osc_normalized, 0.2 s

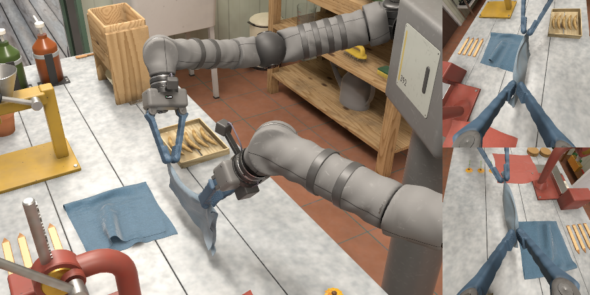R 678 33 1012, -2 64 -77, 91 33 24, 1. L 603 196 1012, 45 -45 -77, -86 -46 -24, 1. Camera 640 1046 1701, -7 -83 -55, -99 10 -3

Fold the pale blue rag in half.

[0.000, 0.000, 0.000, 0.000, 0.000, 0.000, 1.00, 0.000, 0.000, 0.000, 0.000, 0.000, 0.000, 1.00]
